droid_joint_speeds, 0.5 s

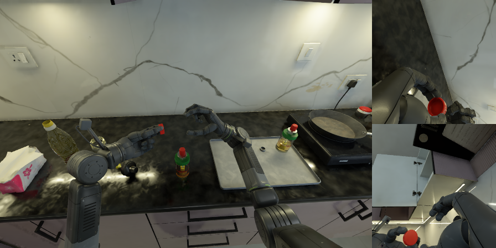R joints 34 7 -8 68 131 -76 -54, 495 -38 276, -24 97 0, 44 11 89, 50, tips 15 14 124, 23 79 126, 6 79 125, -10 40 66, -21 39 60. L joints 12 5 -3 127 41 -71 110, 468 67 275, 37 -92 16, -72 -18 67, 27, tips 15 -24 125, 24 -65 126, 6 -68 125, -10 -42 56, -22 -41 51. Torso joints 382. Base. Head -3 40. Camera 77 -5 624, 76 -4 -64, -5 -100 0

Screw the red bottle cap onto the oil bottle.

[-0.08, -0.20, -0.11, 0.14, -0.14, 0.20, -0.04, 0.48, 0.000, 0.000, 0.000, 0.000, 0.000, 0.000, 0.000, 0.000, 0.000, 0.000, 0.000, 0.000, 0.000, 0.000, 0.000, 0.00, 0.00, 0.00, 0.00, 0.00, 0.00, 0.00, 0.88, 0.000, 0.000, 0.000, 0.000, 0.000, 0.000, 0.000, 0.000, 0.000, 0.000, 0.000, 0.000, 0.000, 0.000, 0.000, 0.000, 0.000, 0.000, 0.000, 0.00, 0.00]
